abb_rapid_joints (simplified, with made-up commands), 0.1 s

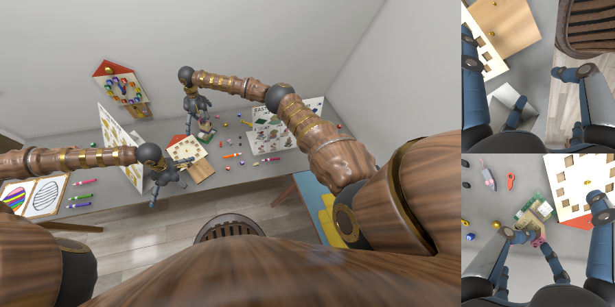R joints 9 72 -86 68 70 -88 6, 764 59 148, 2 -2 -100, 60 80 -1, 21, tips 0 -21 178, 123 0 173, -1 20 178, -124 0 173. L joints 59 83 -124 137 59 -73 131, 413 221 103, 0 0 -100, -68 -73 0, 80, tips 0 49 179, 143 0 160, 0 -50 179, -146 0 158. Torso joints 390. Base. Camera 103 -9 857, 48 -9 -87, -18 -98 0
T_ROB_R: MoveAbsJ [9.1,71.5,-85.6,68.1,69.5,-87.6,5.8], v10, fine, tool0;
T_ROB_R: g_MoveTo 21.3;
T_ROB_R: Set_thumb [0.0,-20.6,178.2];
T_ROB_R: Set_index [123.1,-0.1,172.8];
T_ROB_R: Set_middle [-0.6,20.3,178.2];
T_ROB_R: Set_ring [-124.3,-0.1,172.5];
T_ROB_L: MoveAbsJ [59.5,83.0,-124.4,136.8,58.6,-72.6,131.2], v10, fine, tool0;
T_ROB_L: g_MoveTo 79.6;
T_ROB_L: Set_thumb [0.0,49.5,178.9];
T_ROB_L: Set_index [143.4,0.1,159.9];
T_ROB_L: Set_middle [0.3,-49.7,179.2];
T_ROB_L: Set_ring [-146.0,0.1,157.6];
Set_torso [389.6];
Set_base [0.0,0.0,0.0];

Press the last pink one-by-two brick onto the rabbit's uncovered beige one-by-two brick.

T_ROB_R: MoveAbsJ [9.2,72.0,-86.0,68.3,70.1,-87.5,6.0], v20, fine, tool0;
T_ROB_R: g_MoveTo 22.8;
T_ROB_R: Set_thumb [0.0,-20.8,178.2];
T_ROB_R: Set_index [139.6,-0.1,162.3];
T_ROB_R: Set_middle [-0.6,20.6,178.2];
T_ROB_R: Set_ring [-141.8,-0.2,160.7];
T_ROB_L: g_MoveTo 79.0;
T_ROB_L: Set_index [147.1,0.1,156.3];
T_ROB_L: Set_middle [0.3,-49.6,179.3];
Set_base [-0.1,0.1,0.0];
